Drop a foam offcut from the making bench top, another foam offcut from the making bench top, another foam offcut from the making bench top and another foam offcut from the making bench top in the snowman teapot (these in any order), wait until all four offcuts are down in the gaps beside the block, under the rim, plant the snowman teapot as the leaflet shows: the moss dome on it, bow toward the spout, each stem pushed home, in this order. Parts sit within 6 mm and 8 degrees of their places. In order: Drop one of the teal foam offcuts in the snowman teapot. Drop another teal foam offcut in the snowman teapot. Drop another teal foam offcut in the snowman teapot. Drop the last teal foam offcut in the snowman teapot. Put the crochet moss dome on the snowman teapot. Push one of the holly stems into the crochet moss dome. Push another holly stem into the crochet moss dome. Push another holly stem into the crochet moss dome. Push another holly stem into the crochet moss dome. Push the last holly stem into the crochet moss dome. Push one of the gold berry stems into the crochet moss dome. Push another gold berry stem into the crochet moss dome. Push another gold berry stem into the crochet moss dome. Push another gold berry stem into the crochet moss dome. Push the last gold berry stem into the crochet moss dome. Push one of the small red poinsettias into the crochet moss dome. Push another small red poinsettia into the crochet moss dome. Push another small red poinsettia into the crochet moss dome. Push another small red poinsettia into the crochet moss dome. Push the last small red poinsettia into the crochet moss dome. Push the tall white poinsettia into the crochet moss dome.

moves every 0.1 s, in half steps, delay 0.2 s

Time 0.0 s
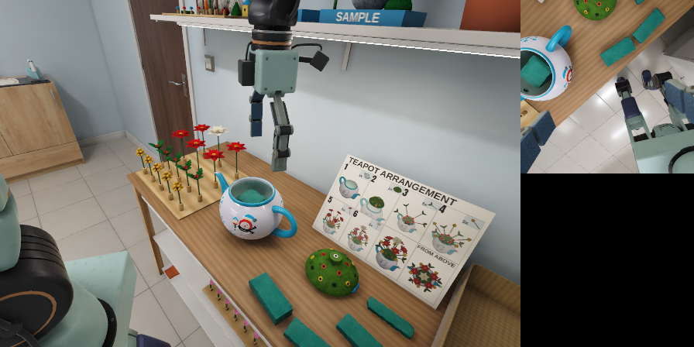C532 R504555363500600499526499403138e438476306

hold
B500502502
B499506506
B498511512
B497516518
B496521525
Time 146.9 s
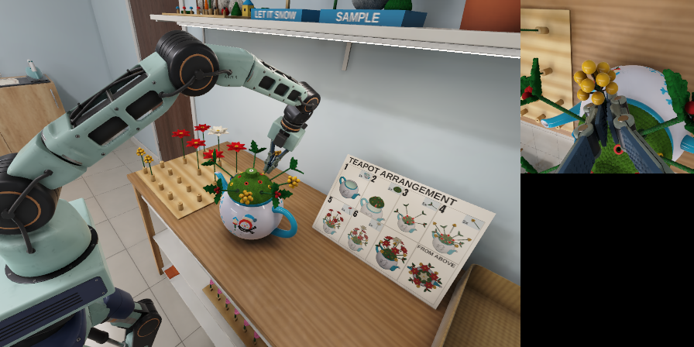C532 R512611441471594519583535456002e467518376

hold
R500500500500500500500
hold
R502496499
R504486499
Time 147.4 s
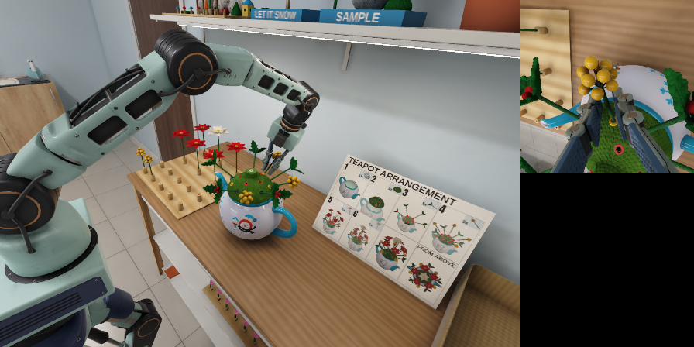C532 R512611441471594519583534456017e466518376

R509474495
R514460491
R510450486502494499500
R505446483506484500500
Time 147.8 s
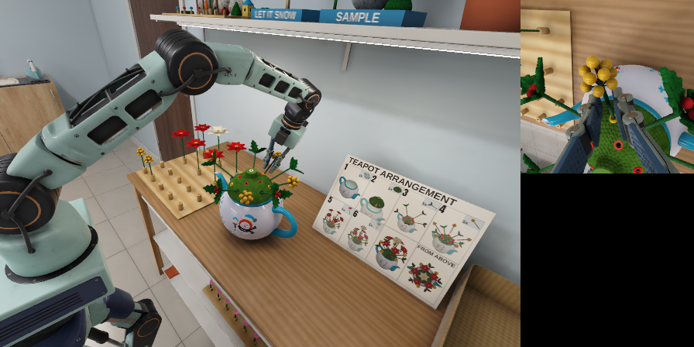C532 R513608441471594519583535456017e466517376

R486454484511472501500
R463468490517458500500
R437480501521446499500
R410488514523442500500
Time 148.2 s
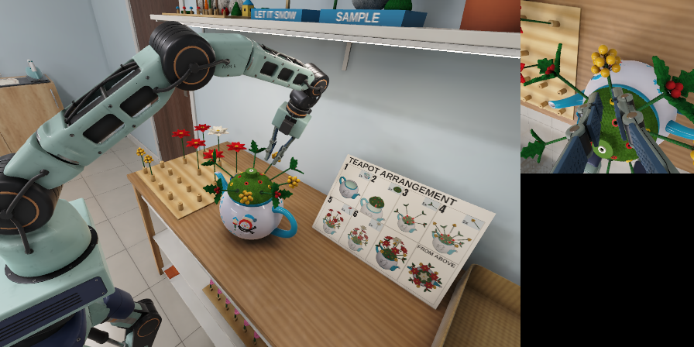C532 R513598437469593520588536468017e466514373

R396498530522446501500
R386502544520452502500
R383506553518460502500
R381512560516464503500
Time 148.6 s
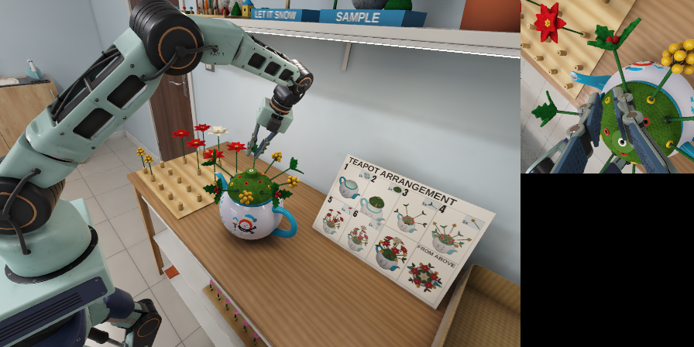C532 R495595440461590521592537512017e461506368

R386516561514468504500
R388520562514472504500
R390524561515474506500
R390528561515476506500
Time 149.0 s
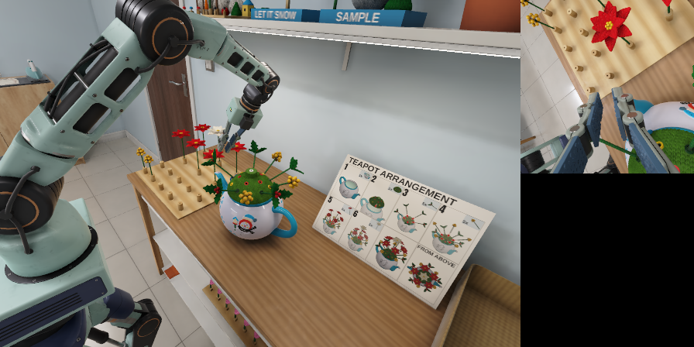C532 R469597453454586519584536542017e457504372

R392534561515476507500
R393540558517476507500
R392546556520478508500
R395550551520478508500
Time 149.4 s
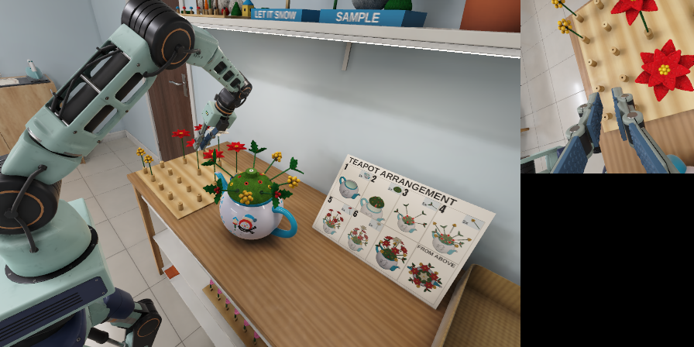C532 R445604467446582518572533561017e456507380

R396558549522476509500
R402564547527476510500
R406570541529476511500
R407578536531476510500
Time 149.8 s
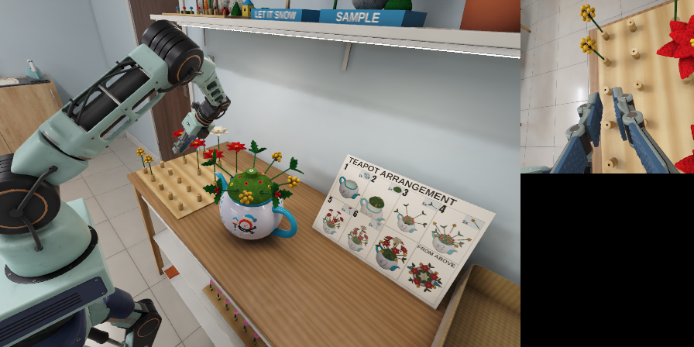C532 R421615479438576519556527578017e457518390

R417576531531478510500
R430570524529482511500
R446560516524486509500
R464542512518490504500
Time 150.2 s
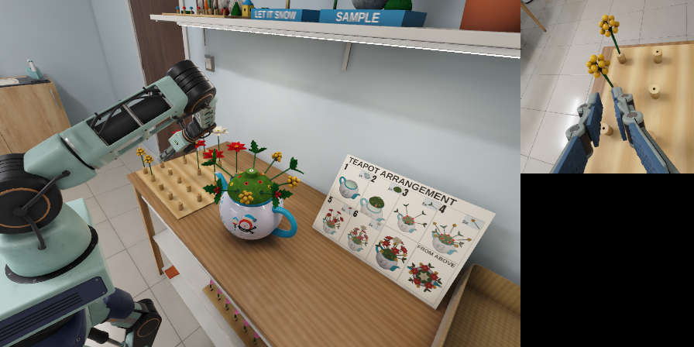C532 R400631487428566522538512592017e461537399

R481522507511496502500
R494510502
hold
hold
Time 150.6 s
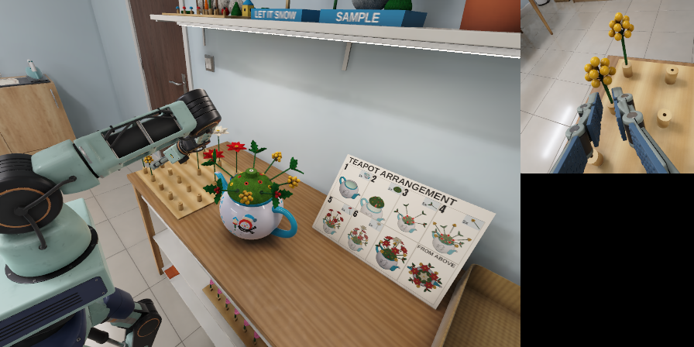C532 R391641490423559524530500595017e463550403

hold
R496504501
R489508504
R479514505
R471520508
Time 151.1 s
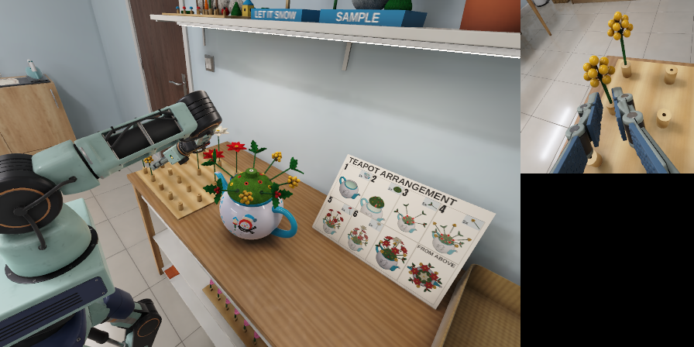C532 R391641490423559525530500595017e463551403

R470522510
R467522509
R477516506
R485510505
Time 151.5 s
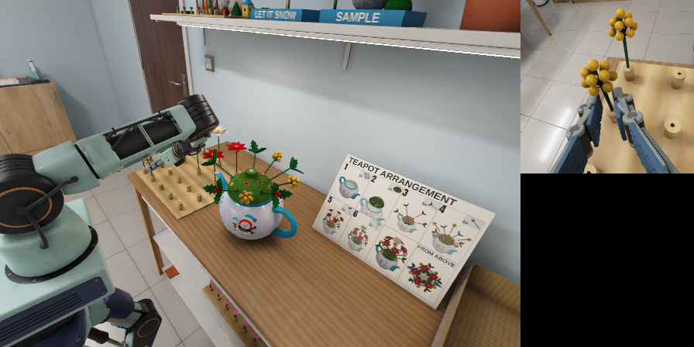C532 R385645492423559524530500595017e460554406

hold
R498502501
hold
hold
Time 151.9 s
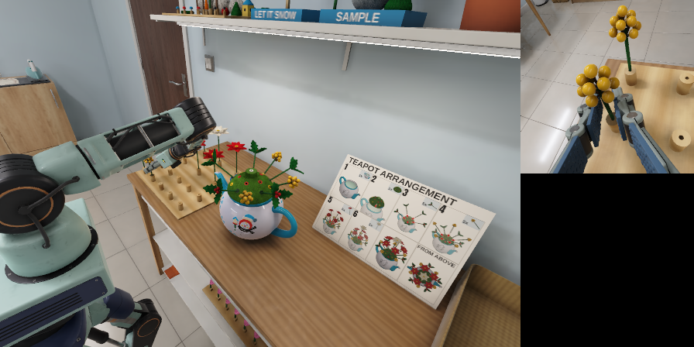C532 R382648493423559524530500595017e459556408

R500500500500500500483
hold
hold
hold
hold
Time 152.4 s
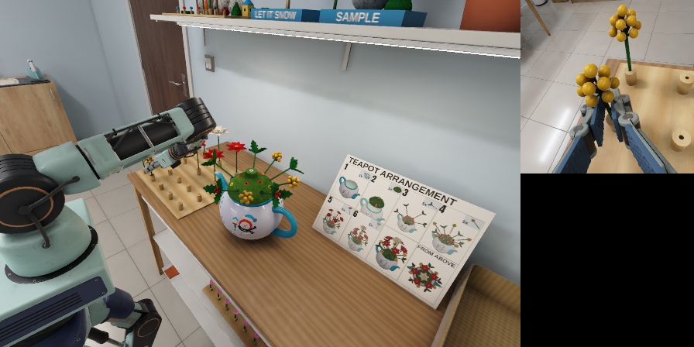C532 R382648493423559525530500595005e459556408

hold
R500490500
R500476500
R500450500
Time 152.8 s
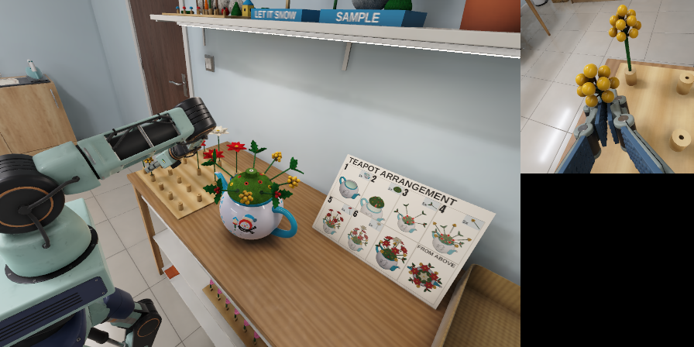C532 R382647493423559525530500595002e459556408

R500422500
R499418498
R497432499
R498458501
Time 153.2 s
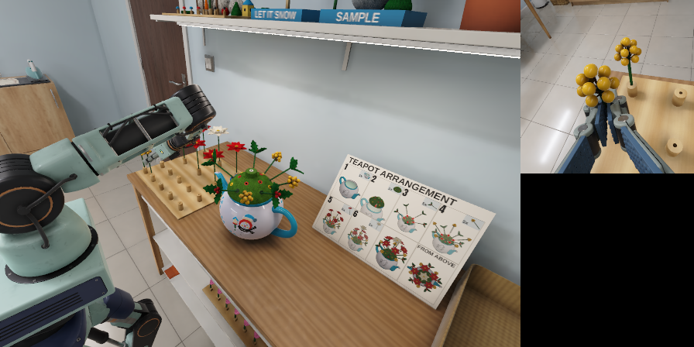C532 R382635493423559525531500595002e459548406

R501482502
R500496500
hold
hold
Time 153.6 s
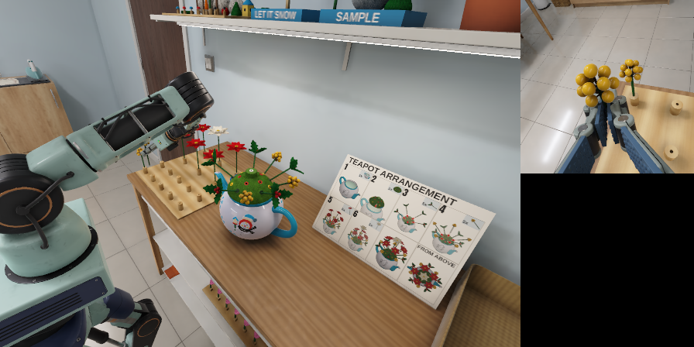C532 R381627493423559525530500595002e458541404

R511498490501498496500
R521492476500496487500
R535484454499492479500
R548480437498488471500
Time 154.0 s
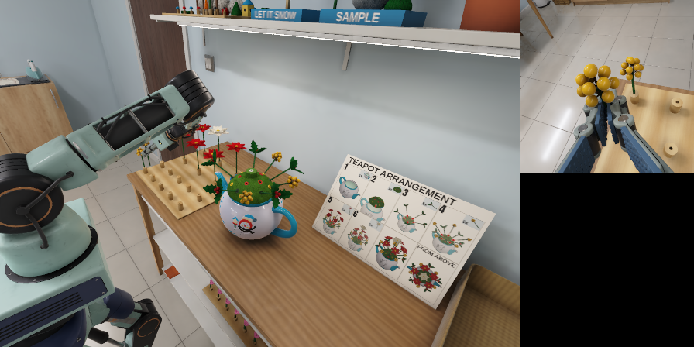C532 R383627492424561524530499595002e459540403

R564474421498482463500
R572468409496478457500
R575466404494478458500e448390446
R576466402492476458500
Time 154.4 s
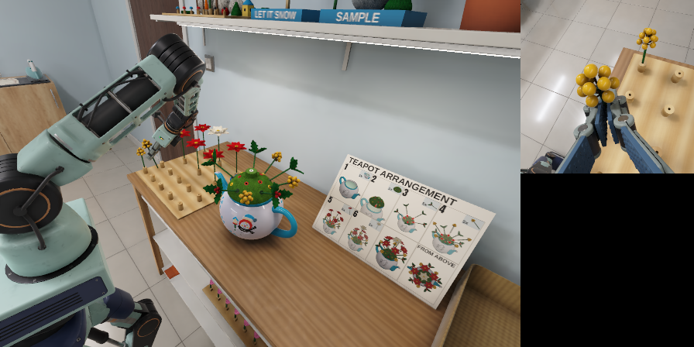C532 R395621476439577517519493598002e456522395

R576464402491474461500
R577464404489472462500
R578466407486472465500
R582466406484472465500
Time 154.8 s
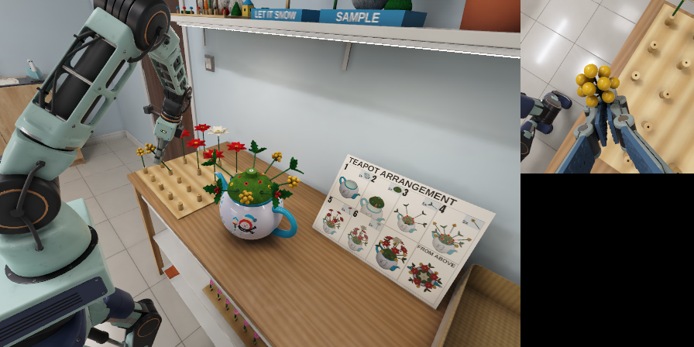C532 R411614455463593505500495600002e445500382

R585468409484472467500
R588470412483470470500
R596476416479470471500
R599482425480472473500
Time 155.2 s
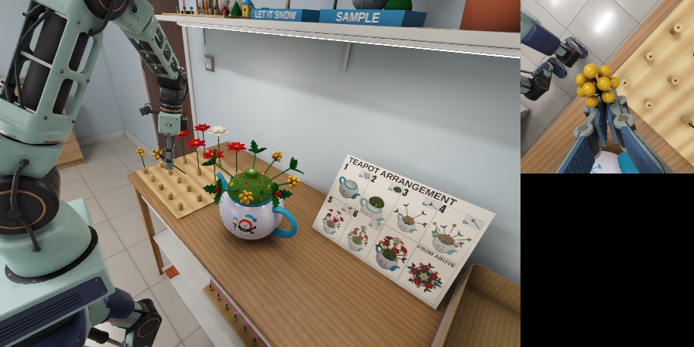C532 R429606435487599490480508598002e435488371

R601490437481474477500
R596498452483478481500
R584506469486482484500
R569510480490486489500
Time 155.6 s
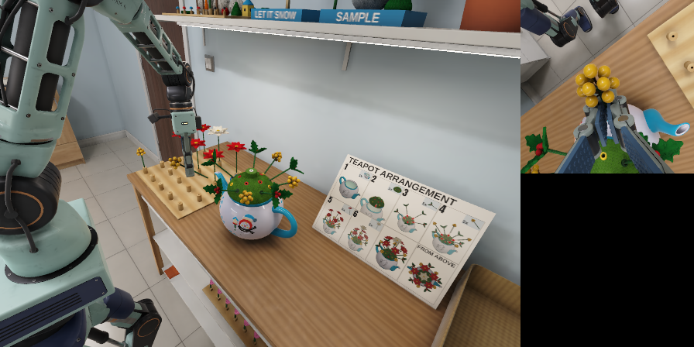C532 R450603419508597476464525590002e431485366

R544510491494492494500
R524508496496496495500
R513504500
hold
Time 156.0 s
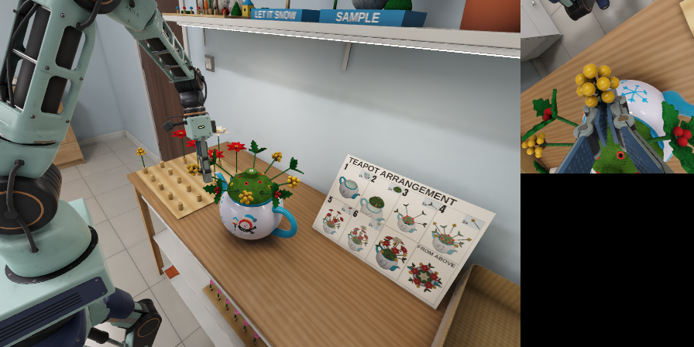C532 R463605415517594470458534584002e434487367

hold
hold
R504500499
R508500499
R513504500
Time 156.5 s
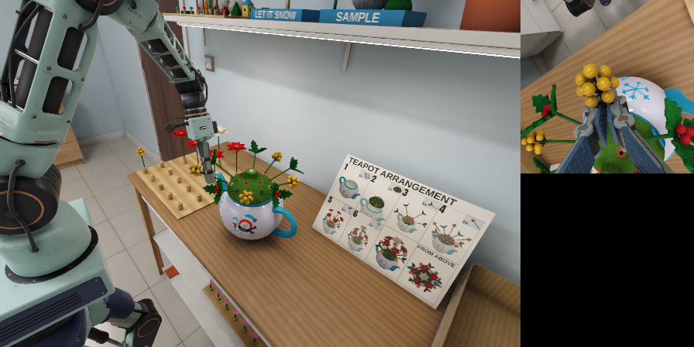C532 R464605415518594470458535584002e435487368

R513506502
R509506501
R504504501
R503502501
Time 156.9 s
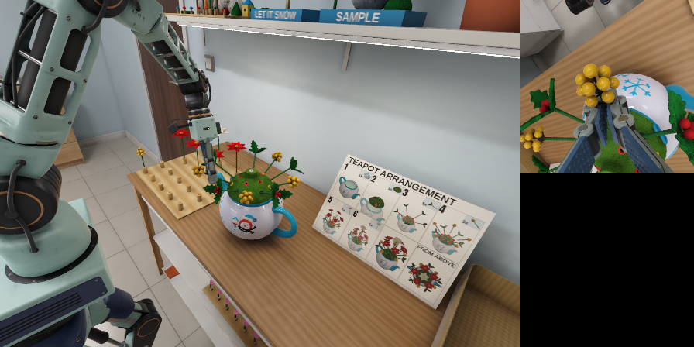C532 R467606415518594470458535584002e436488368

R504502501
R504502501
R505504502
R510506503
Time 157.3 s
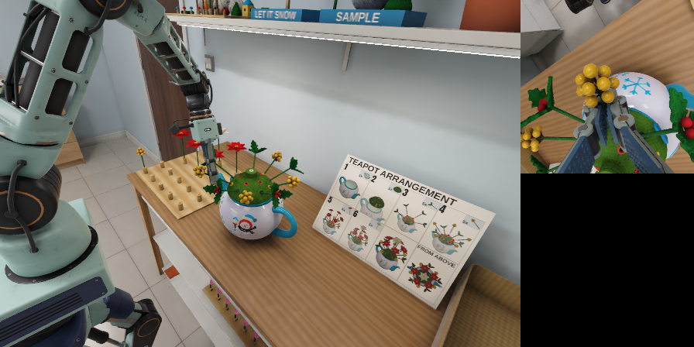C532 R467607415518594470458535584002e437488368

R516510503
R521512505
R521514505
R517510505
